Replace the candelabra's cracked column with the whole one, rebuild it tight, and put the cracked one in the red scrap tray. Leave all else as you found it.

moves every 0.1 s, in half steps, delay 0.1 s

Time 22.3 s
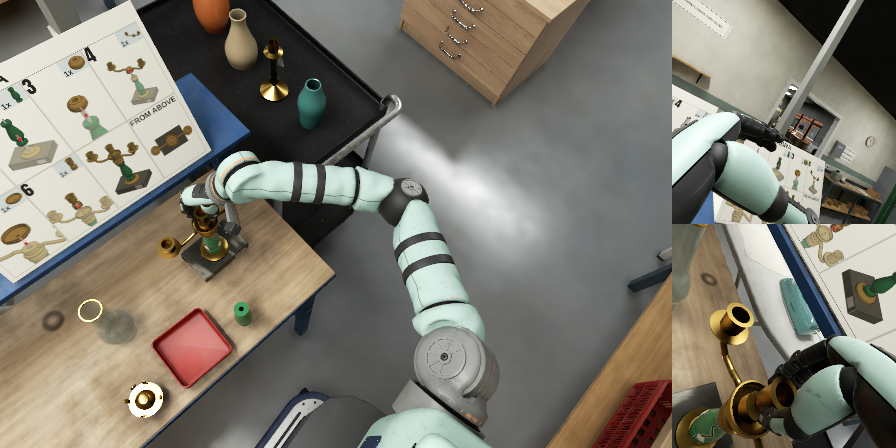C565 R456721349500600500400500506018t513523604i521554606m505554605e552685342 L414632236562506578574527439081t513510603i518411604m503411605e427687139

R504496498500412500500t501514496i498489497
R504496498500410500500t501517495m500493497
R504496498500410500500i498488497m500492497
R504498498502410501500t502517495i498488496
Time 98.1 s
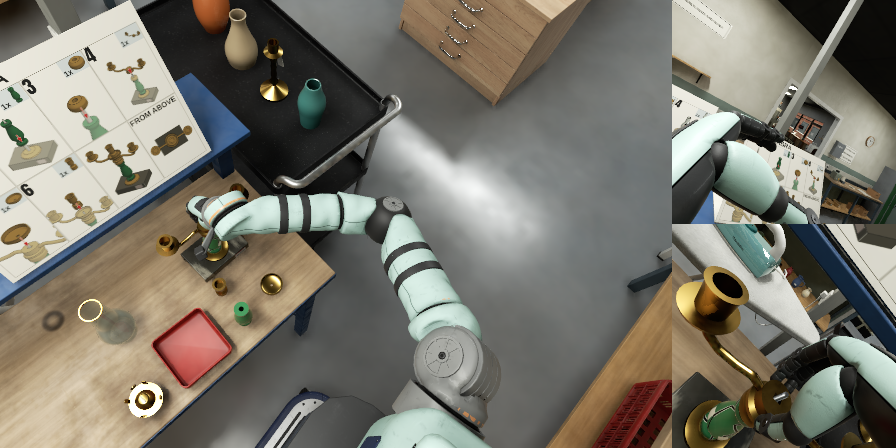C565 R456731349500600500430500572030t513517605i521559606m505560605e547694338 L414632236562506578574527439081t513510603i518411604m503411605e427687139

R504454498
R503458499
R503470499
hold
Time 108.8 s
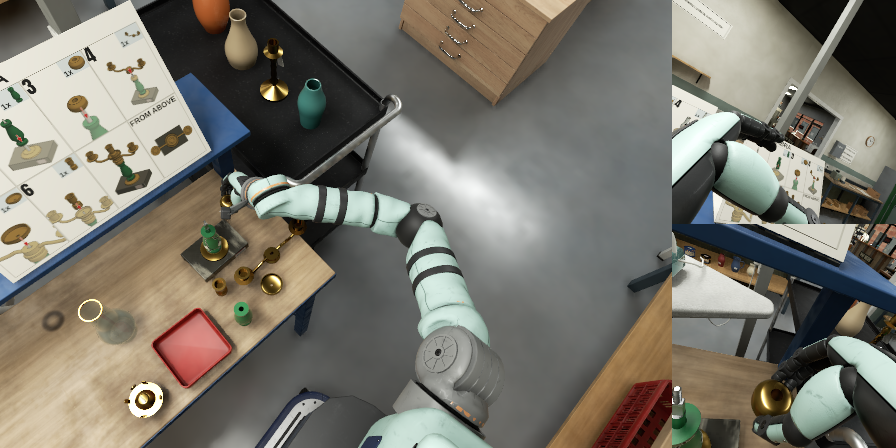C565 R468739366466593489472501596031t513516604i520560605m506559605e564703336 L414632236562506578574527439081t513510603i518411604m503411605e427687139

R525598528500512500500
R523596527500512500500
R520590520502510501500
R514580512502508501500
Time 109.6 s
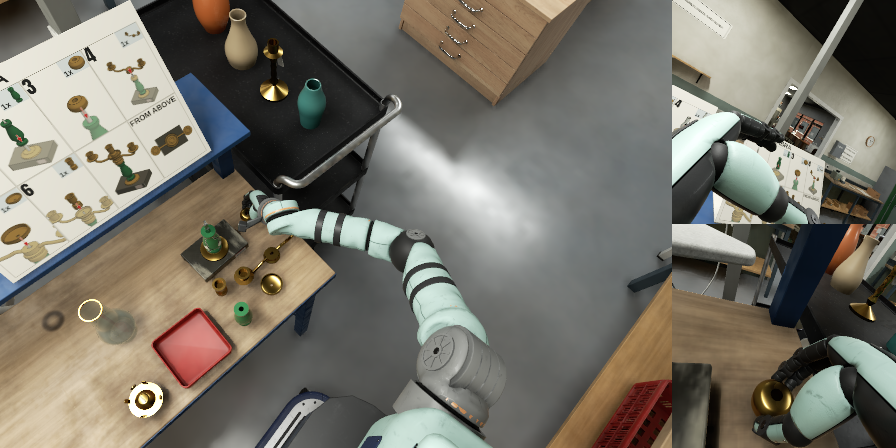C565 R474772374464593494483500599031t513516604i520560605m506559605e563715329 L414632236562506578574527439081t513510603i518411604m503411605e427687139

hold
hold
Rt500508499i500496499m500496499
Rt500503500i500499500m500499500
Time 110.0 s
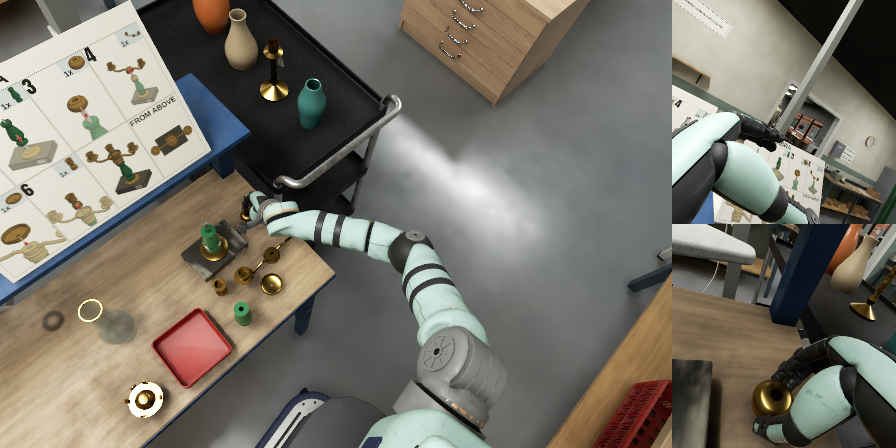C565 R474772374464593494483500599031t513516604i520560605m506559605e562715329 L414632235562506578574527439081t513510603i518411604m503411605e427687139

Rt500499500i500501500m500501500
Rt500499500i500502500m500502500
Rt500499500i500502500m500503500
Rt500498500i500503500m500503500
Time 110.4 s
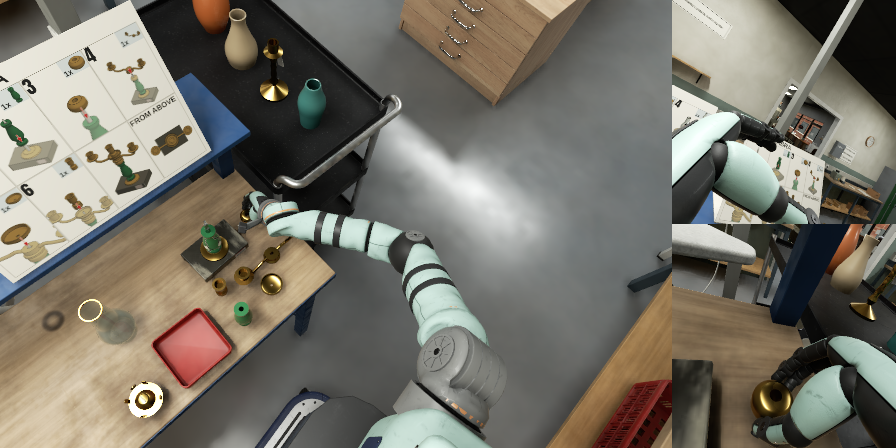C565 R474772374464593494483500599034t513514605i520561605m506560605e562715329 L414632235562506578574527439081t513510603i518411604m503411605e427687139

Rt500495500i500507500m500508501
Rt500490500i500512500m500515501
Rt500492500m500517500
Rt500495500m499515500
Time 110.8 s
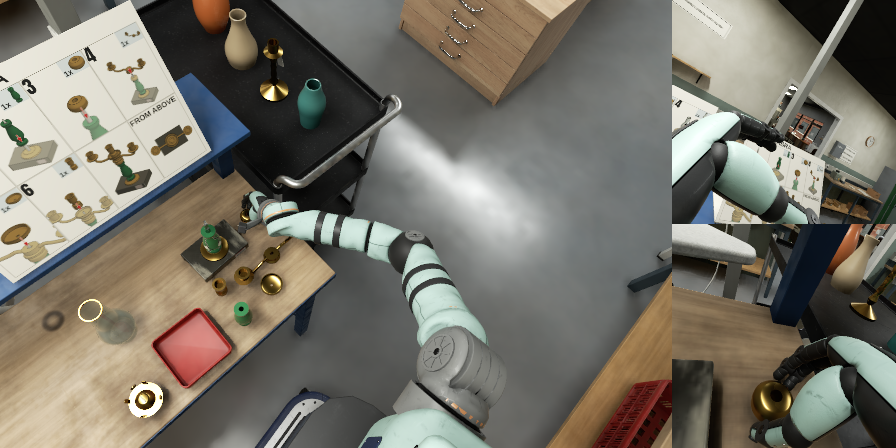C565 R474772374464593494483500599045t513509605i520568605m506566605e562715329 L414632235562506578574527439081t513510603i518411604m503411605e427687139

Rm499510500
Rm499505500
R503496499m499502500
R509482501m499500500
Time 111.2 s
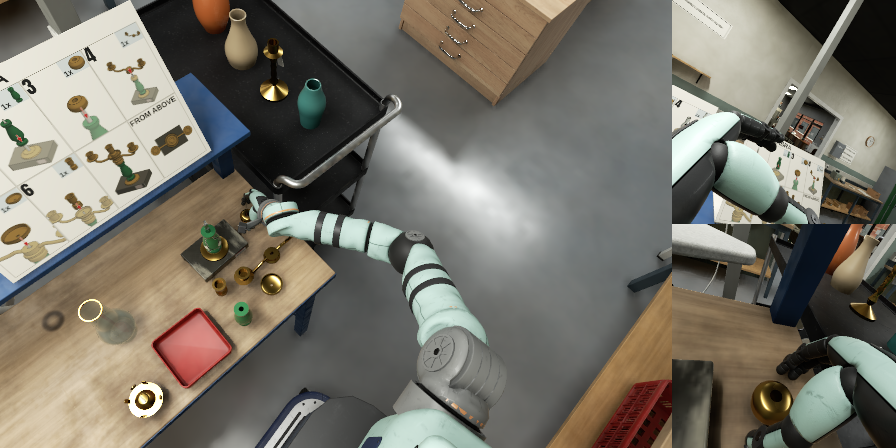C565 R474772374464593494483500599061t513504605i520574605m505581605e563715329 L414632235562506578574527439081t513510603i518411604m503411605e427687139

R513464499499500502500m500497500e520482513
R514444483498502511500m501494501
R511432464497506519500
R507428449498508525500m500496500
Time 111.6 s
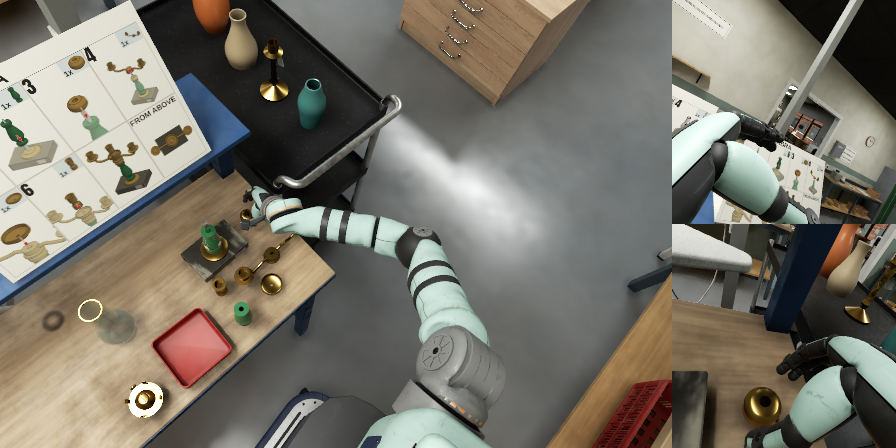C565 R476765373461592494484500599060t513504605i520574605m505578605e568713331 L414632236562506578574527439081t513510603i518411604m503411605e427687139

R502430439498508529500
R497434436495510533500
R494438436495510533500
R489448440498508529500e513526477
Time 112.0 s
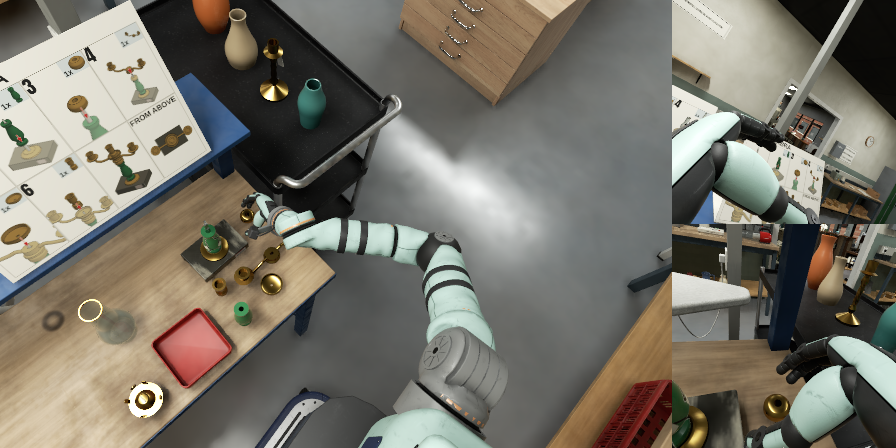C565 R475750361442582495491499600058t513504605i520574605m505574605e577715328 L414632235562506578574527439081t513510603i518411604m503411605e427687139

R482464450498506525500e500526478
R477488469499504516500e488524482
R478506486499502509500
hold
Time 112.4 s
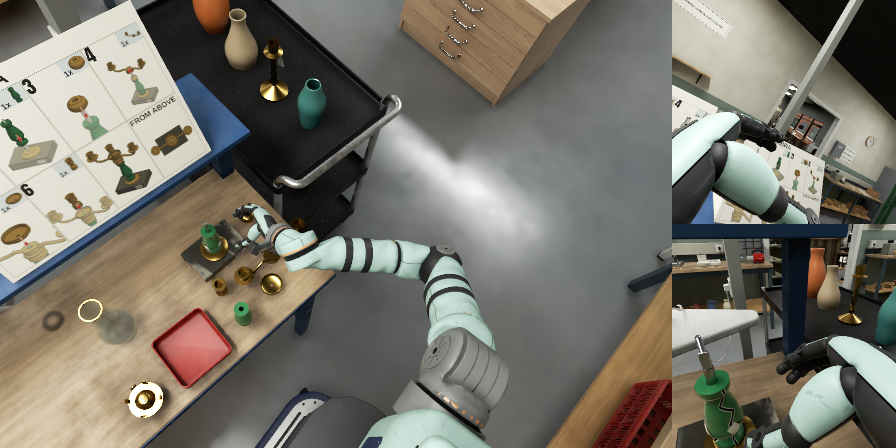C565 R471743350428570497496500600058t513504605i520574605m505574605e577721323 L414632235562506578574527439081t513510603i518411604m503411605e427687139

R498500499
hold
hold
R492508497
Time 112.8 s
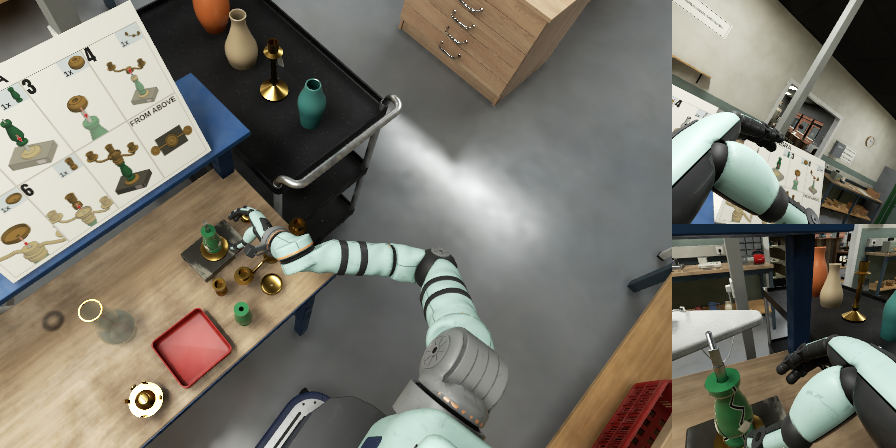C565 R470743350428569497496500600058t513504605i520574605m505574605e576722323 L414632235562506578574527439081t513510603i518411604m503411605e427687139

R481518497
R471528498
R463536498
R462534496
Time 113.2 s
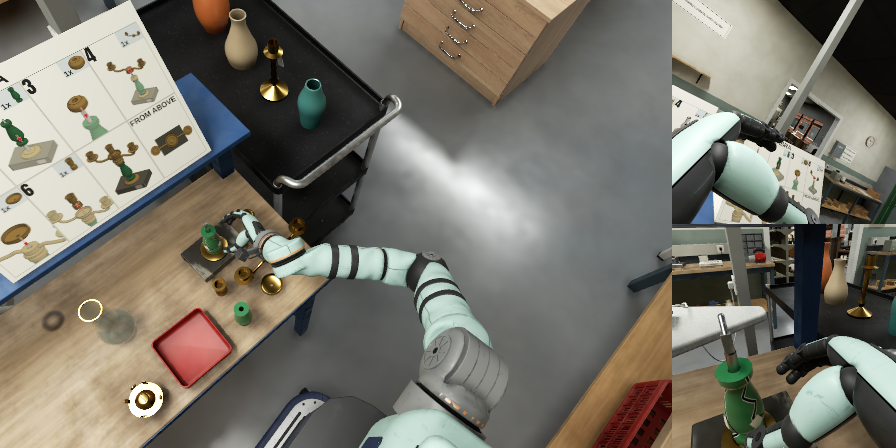C565 R464749349428569497496500600058t513504605i520574605m505574605e572724322 L414632235562506578574527439081t513510603i518411604m503411605e427687139

R466530497
R477522499
R487514498
R494506498
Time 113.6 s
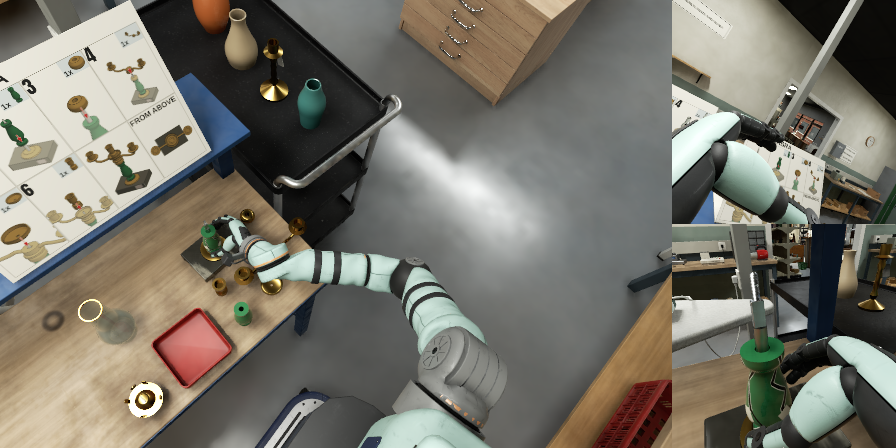C565 R457756349428569497496500600058t513504605i520574605m505574605e564727319 L414632235562506578574527439081t513510603i518411604m503411605e427687139

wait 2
Rt500502500i500497500m500497500
Rt500504500i500495500m500495500
hold
Rt500504500i500495500m500495500
